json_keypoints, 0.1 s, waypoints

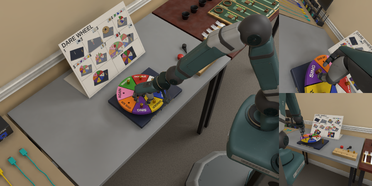R 545 121 106, 8 2 -100, 97 21 9, 14, tips 15 26 124, 15 66 125, 7 44 65. Base. Camera 158 861 1224, 29 -55 -78, -88 -47 -1
{"arm": {"points": [534.8, 118.9, 225.3, 528.1, 117.4, 104.3, 561.7, 124.7, 107.3], "thumb": [14.5, 25.5, 124.0], "index": [15.3, 66.3, 125.2], "middle": [6.9, 43.6, 64.6]}, "base": [0.0, 0.0, 0.000]}

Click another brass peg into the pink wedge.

{"arm": {"points": [528.7, 94.1, 239.2, 519.0, 92.0, 117.8, 558.6, 100.5, 121.4], "thumb": [14.6, 21.3, 123.9], "index": [15.0, 72.1, 124.7], "middle": [5.9, 43.7, 70.6]}}
